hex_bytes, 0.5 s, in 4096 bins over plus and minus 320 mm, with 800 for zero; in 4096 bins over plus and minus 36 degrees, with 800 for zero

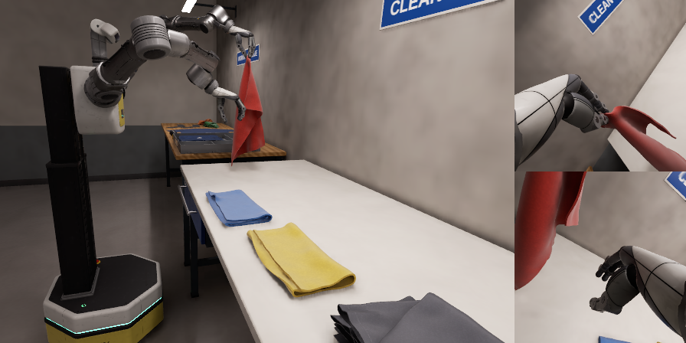R -106 111 1378, 17 98 13, 96 -20 21, 45, tips 14 20 134, 25 81 135, 6 81 135, -11 81 132. L -49 -176 1608, 25 96 9, -97 24 11, 0, tips 17 -41 134, 25 -56 136, 5 -53 136, -11 -51 131. Base. Camera 1227, 1 24 97, 100 -3 0

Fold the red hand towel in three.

89D7E474461884DBBC91F800800800800800800800800800800800800800800800800800800FFF800800800800800800800800800800800800800800800
